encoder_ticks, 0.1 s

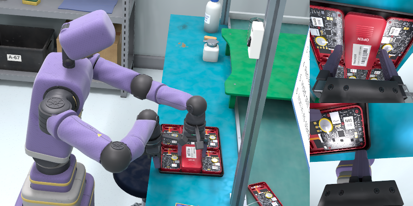R joints 98 42 -95 120 -108 82 -102, 371 -91 776, 21 1 -98, 4 -100 0, 0. L joints 85 -9 -52 42 51 -100 -46, 480 -36 792, 1 -7 -100, -100 -4 0, 68. Torso joints 208. Camera 408 -1341 1878, -4 82 -57, 100 8 5
3160,2525,963,3417,824,2981,883,0,3013,1947,1460,2529,2629,913,1521,68,208

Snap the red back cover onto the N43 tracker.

3205,2550,997,3442,888,3017,870,27,3017,2011,1472,2677,2668,822,1580,68,209
